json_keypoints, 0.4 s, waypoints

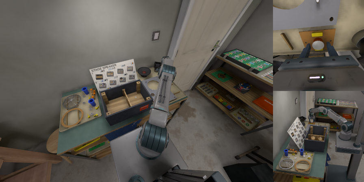R 588 -517 893, -1 -22 -98, 100 -1 -1, 56. Base. Camera -7 117 1598, 58 -27 -77, -42 -91 0
{"arm": {"points": [589.9, -491.3, 1010.5, 550.4, -516.8, 893.7, 626.5, -517.7, 893.0]}, "base": [0.0, 0.0, 0.000]}

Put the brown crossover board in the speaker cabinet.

{"arm": {"points": [589.5, -491.3, 1010.5, 563.9, -516.9, 893.5, 613.0, -517.6, 893.2]}, "base": [-0.1, 0.0, 0.000]}
